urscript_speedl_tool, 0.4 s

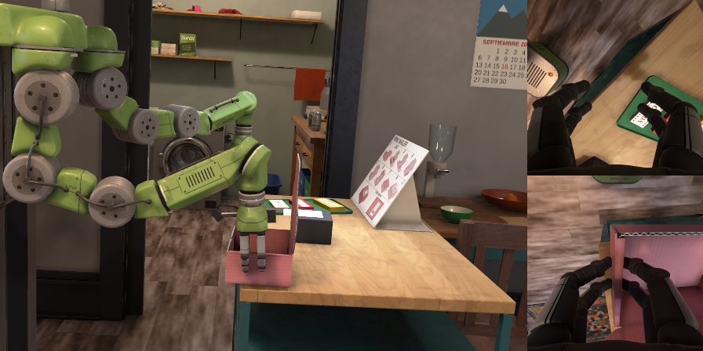R 7 463 1362, 9 99 10, -1 -10 100, 4, tips 18 -9 146, 18 10 146, -18 9 146, -18 -10 146. L -54 408 2140, 0 100 1, 72 -1 69, 72, tips 18 44 147, 18 -44 146, -18 -44 147, -18 44 146. Base. Camera 1364, 1 18 98, 100 -6 0

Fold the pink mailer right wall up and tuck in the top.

speedl(in_tool([-0.001, 0.006, 0.001, 0.00, 0.00, 0.00]), a=5) # right
rq_move(255) # right
set_thumb([0.000, 0.000, 0.000]) # right
set_index([0.000, 0.000, 0.000]) # right
set_middle([0.000, 0.000, 0.000]) # right
set_ring([0.000, 0.000, 0.000]) # right
speedl(in_tool([0.004, 0.004, 0.004, 0.00, 0.00, 0.00]), a=5) # left
rq_move(108) # left
set_thumb([0.000, 0.000, 0.000]) # left
set_index([0.000, 0.000, 0.000]) # left
set_middle([0.000, 0.000, 0.000]) # left
set_ring([0.000, 0.000, 0.000]) # left
set_base([0.070, 0.204, -0.281])
